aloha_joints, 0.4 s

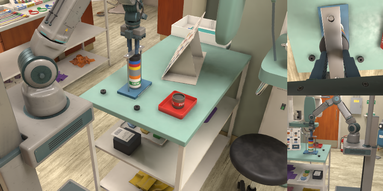R joints 29 34 32 104 -24 49 13, 561 -44 224, 0 0 -100, 3 -100 0, 27. Torso joints 604. Base. Camera -455 -750 820, 69 44 -57, 54 -84 0
[0.512, 0.595, 0.565, 1.811, -0.414, 0.853, 0.223, 0.25, 0.604, 0.000, 0.000, 0.000]

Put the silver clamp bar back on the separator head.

[0.503, 0.611, 0.554, 1.814, -0.424, 0.833, 0.231, 0.14, 0.604, 0.000, 0.000, 0.000]
